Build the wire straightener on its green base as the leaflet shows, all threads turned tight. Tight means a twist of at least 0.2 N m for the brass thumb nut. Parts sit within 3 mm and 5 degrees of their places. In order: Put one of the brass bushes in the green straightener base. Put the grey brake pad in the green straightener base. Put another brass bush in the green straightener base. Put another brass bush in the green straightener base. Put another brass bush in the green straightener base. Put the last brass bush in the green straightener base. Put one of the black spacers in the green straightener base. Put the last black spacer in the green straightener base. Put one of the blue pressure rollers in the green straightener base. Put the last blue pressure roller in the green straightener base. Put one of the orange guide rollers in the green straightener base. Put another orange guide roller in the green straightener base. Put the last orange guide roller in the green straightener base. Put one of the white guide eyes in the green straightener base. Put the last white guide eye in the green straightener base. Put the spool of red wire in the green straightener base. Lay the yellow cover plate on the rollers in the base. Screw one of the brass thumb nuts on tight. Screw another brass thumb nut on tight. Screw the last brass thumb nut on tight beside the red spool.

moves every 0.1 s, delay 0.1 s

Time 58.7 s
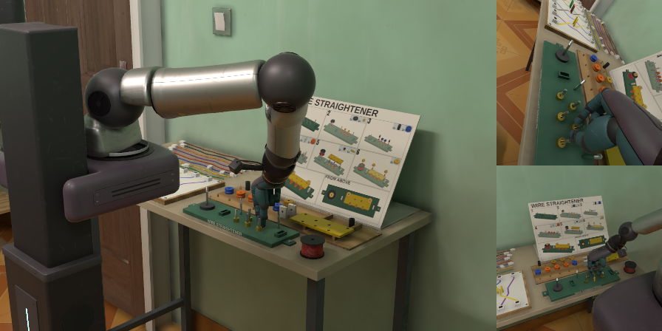C518 R508658625500600500473500596002t515535625i516559626m506544568r490541560l478540556e517555527

Rt500501500i500501500
Rt500498500i500502500
Rt500496500i499504500
R499500499t500493500i499507500m500500502r500500501l500500501
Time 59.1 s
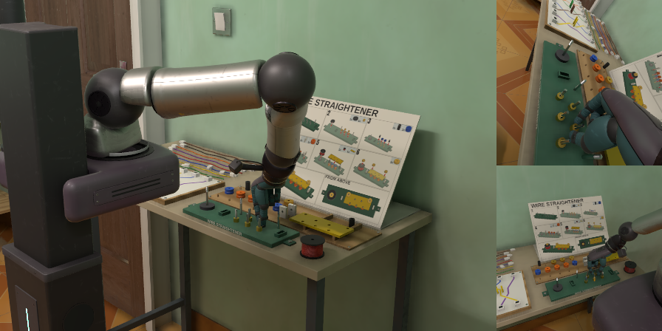C518 R508658625500600500473500596005t515532625i516560626m506544568r490541560l478540556e517555527

Rt500495499i499507499m500499503r500500502l500500502
Ri499506499m500499504l501499502
Rt501500500i500503500m500499503r500500502l501499502
R499497500i500499500m500500502r500500502l500500502
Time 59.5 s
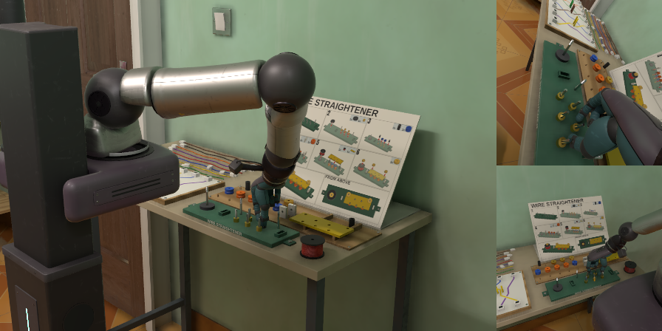C518 R508658625500600500473500596013t515527624i515567625m506543572r490541563l479539558e517555527

R499492500t500501500m500500502r500500502l500500502
R499485500i500498500r500500502
R499478500
R498473507500501500500r500499501
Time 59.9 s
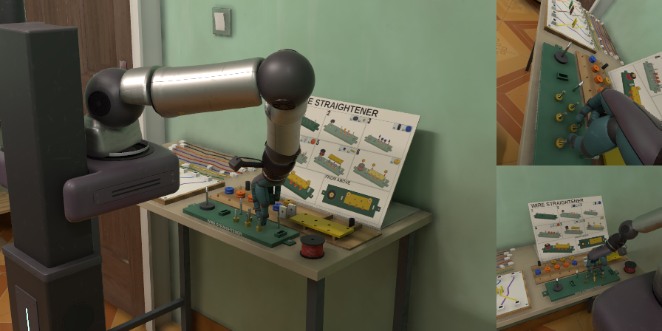C518 R508654625500600500473500596011t515528624i515566625m506543574r490541565l478539560e516553527

R497470518500504500500r500499501
R495473535500507500500
R493478552500511500500e505454566
R491486564500514500500e500447592
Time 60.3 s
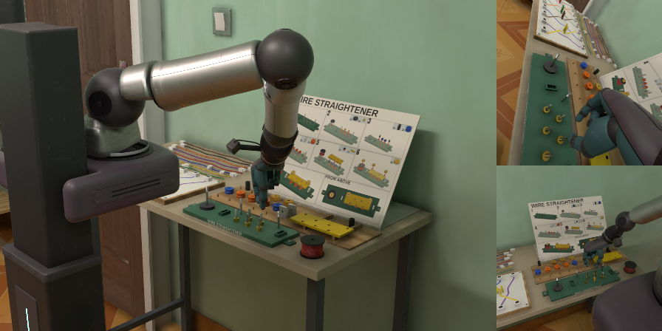C518 R507646634500600500479500598011t515529624i515566625m506543574r490540566l478539560e517542536

R490492571500515500500
R490496574501516499500
R490499575501516499500
R491501576501516499500
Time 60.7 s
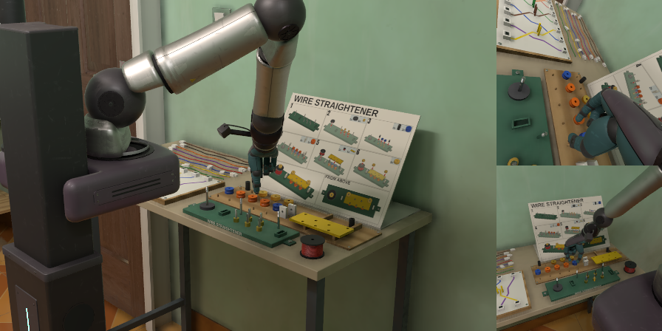C518 R504645656499600499496501600011t515529624i515566625m506543574r490540566l478539560e511525573

R491502576501516499500
R491505575501516499500
R491508574501516499500
R491510566501514499500
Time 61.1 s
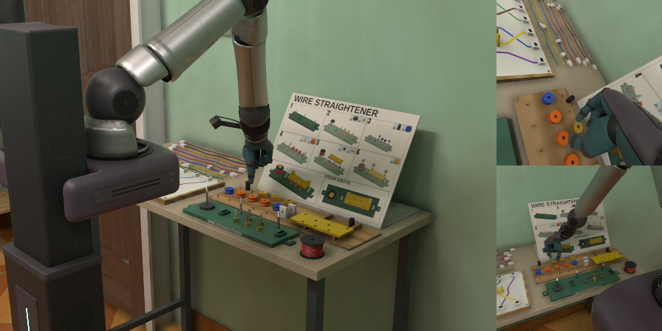C518 R501647680499600499514501599011t515529624i515566625m506543574r490540566l478539560e494522604

R493512553501511499500
R495510535501508499500
R497507518
hold
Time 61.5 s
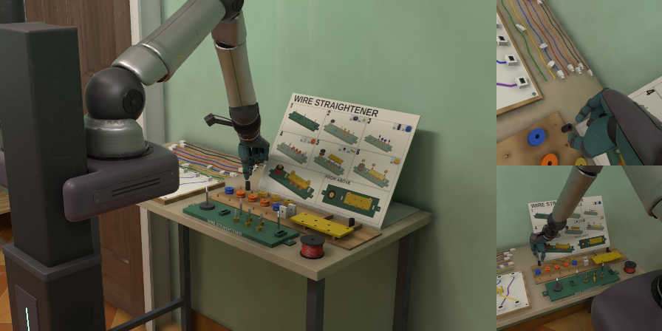C518 R499650695500600500524500597011t515529624i515566625m506543574r490540566l478539560e483525618

hold
hold
hold
hold
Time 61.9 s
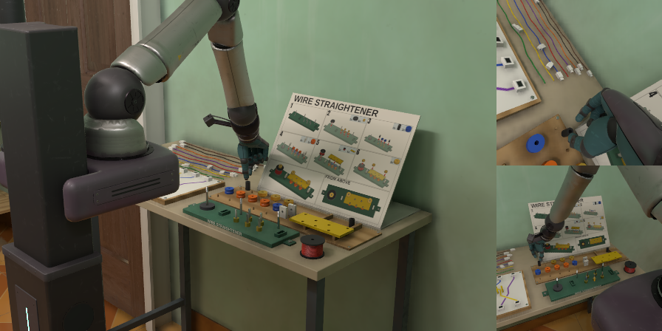C518 R499651695500600500525500597011t515529624i515566625m506543574r490540566l478539560e482526620

hold
R500500498
R501500497
hold
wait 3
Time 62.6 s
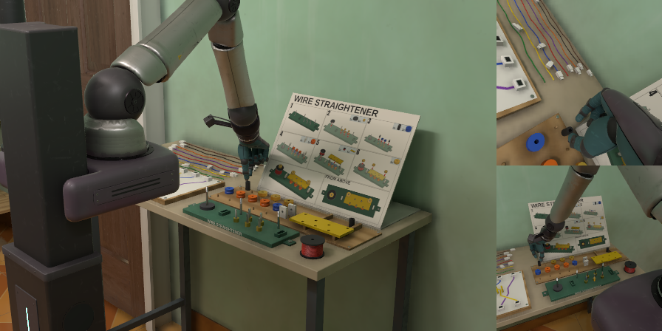C518 R499651695500600500525500597011t515529624i515566625m506543574r490540566l478539560e482526619

R499506498
R499514498
R499518498
R500516499
R500511499
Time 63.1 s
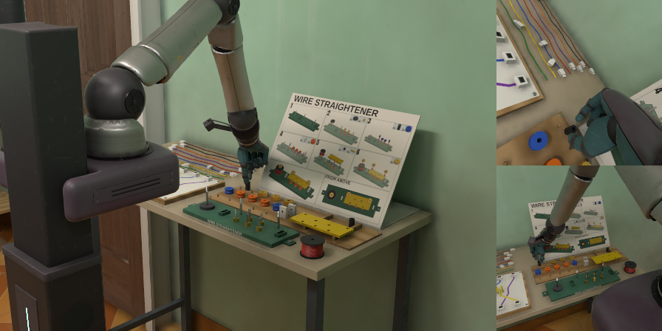C518 R499655694500600500524500597011t515529624i515566625m506543574r490540566l478539560e482529622

hold
hold
hold
hold
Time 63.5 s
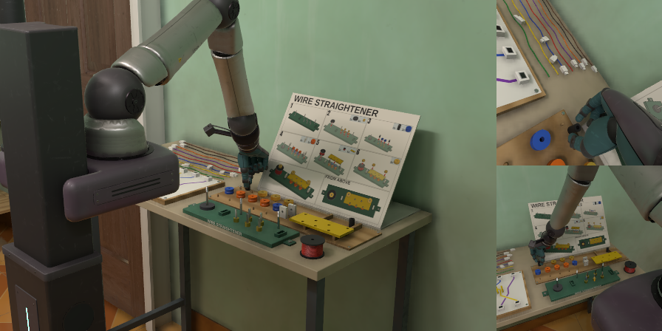C518 R499657695500600500524500597011t515529624i515566625m506543574r490540566l478539560e482530623

Rt500504500i500495500
hold
Rt500504500i500495500
Rt500504500i501495500
Ri501495500
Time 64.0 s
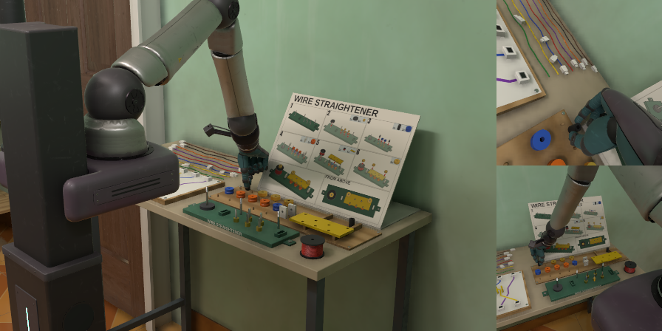C518 R499657695500600500524500597004t515533624i515560625m506543574r490540566l478539560e482530623

Rt500501500
Rt500503499i500496499m500500499r500500499l501500499
Rm500500497r500500497l501501498
R500498498t501506498i501495498l501500497
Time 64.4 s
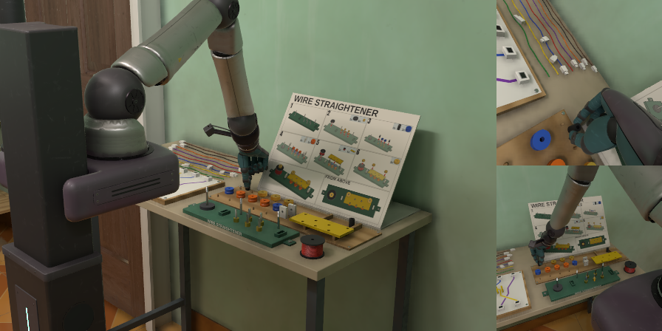C518 R499657695500600500524500597002t515533624i516558626m506543574r490540565l479539559e482530623

R500495498t501506499m500500497r500500497
R500490497m500500497l500500498
R499484490500501500500t501505499r500501498
R498479479500502500500
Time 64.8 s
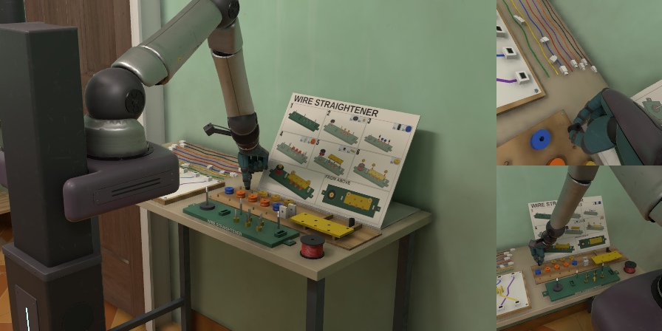C518 R499656694500600500525500597002t515534624i516558625m506544570r490540562l479539556e482528621

R496477462500503500500
R495477448500505500500
R494479438500506500500
R494482433499507500500
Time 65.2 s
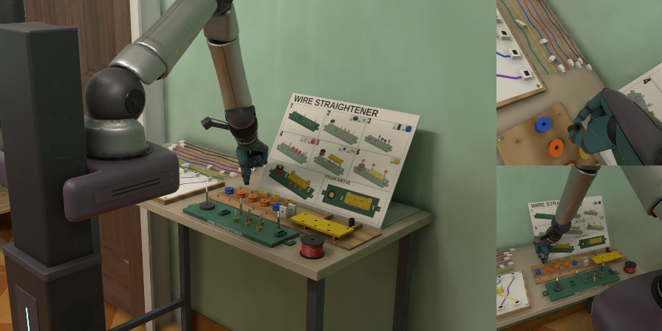C518 R498649683500600501528499596002t515534624i516558625m506544569r490541561l479539556e477518616

R494484430499507500500
R495486430499506500500
R495488430500506500500
R494491433500506500500
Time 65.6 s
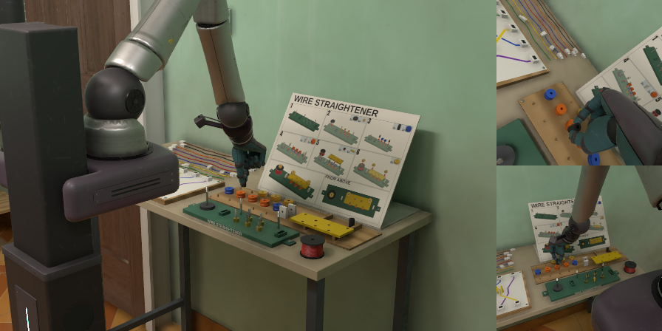C518 R496644661500600500535500594002t515534624i516558625m506544569r490541561l479539556e473508610

R495496444500506500500
R496500458
R497501474
hold
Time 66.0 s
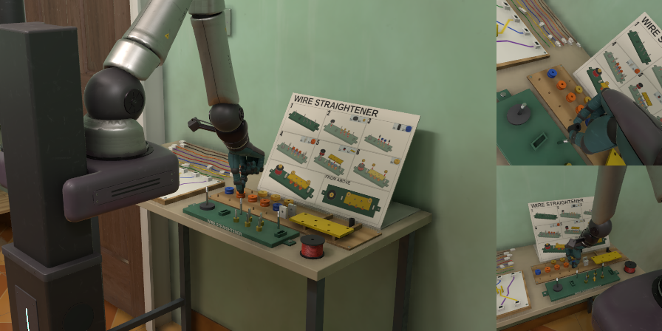C518 R495643644500600500540500591002t515534624i516558625m506544569r490541561l479539556e473505606

R499500494
hold
hold
hold
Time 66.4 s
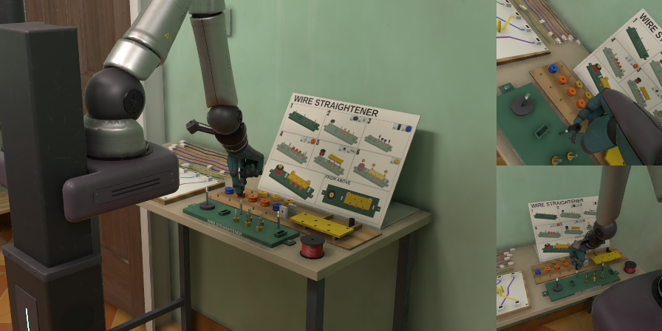C518 R495643642500600500541500591002t515534624i516558625m506544569r490541561l479539556e473505606

R501500499
R502502499
R502504499
R501507499
R500512499
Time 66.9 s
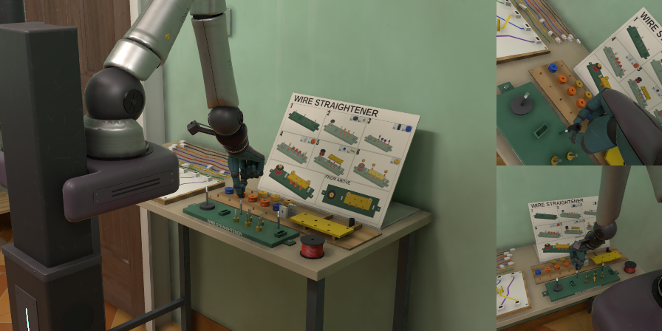C518 R495645642500600500541500591002t515534624i516558625m506544569r490541561l479539556e474506606

R499516499
R499520499
R500523499e507522519
R500523499e507522518
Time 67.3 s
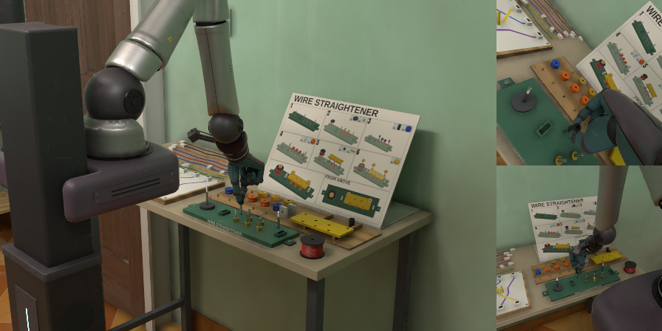C518 R495650642500600500541500591002t515534624i516558625m506544569r490541561l479539556e476512611

R500521499e506520516
R500514499t502505499i500496499m500500499l500501499e504514511
hold
R500502499
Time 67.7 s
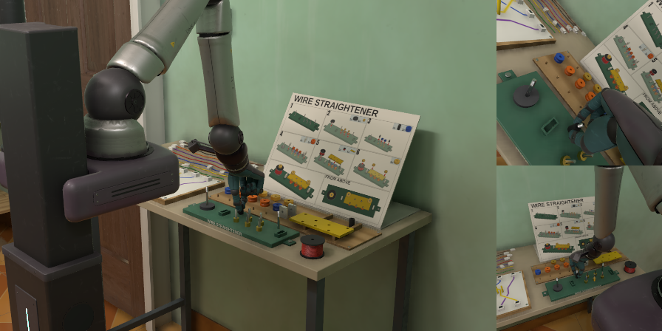C518 R495656642500600500541500591002t516534624i516558626m506544568r490541561l479540555e478517615

hold
hold
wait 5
Rt500503499i500498499
Rt499500500i500499500
